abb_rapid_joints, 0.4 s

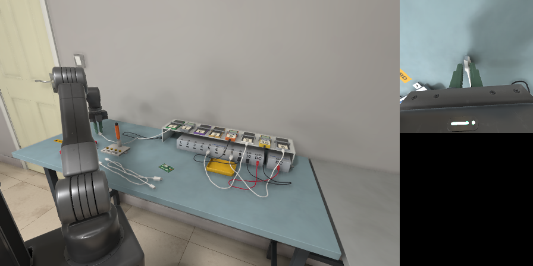R joints -82 60 42 0 76 -16, 220 684 28, 0 3 -100, 99 15 0, 14. Torso joints 339. Base. Camera 44 -508 505, 57 72 -40, 80 -60 5
MoveAbsJ [-82.0,60.3,41.5,0.3,76.5,-16.5], vmax, fine, tool0;
g_MoveTo 13.6;
Set_torso [339.2];
Set_base [0.0,0.0,0.0];

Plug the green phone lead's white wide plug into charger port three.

MoveAbsJ [-81.2,61.0,40.9,0.4,76.3,-17.3], vmax, fine, tool0;
g_MoveTo 13.5;
Set_base [0.1,0.1,0.0];
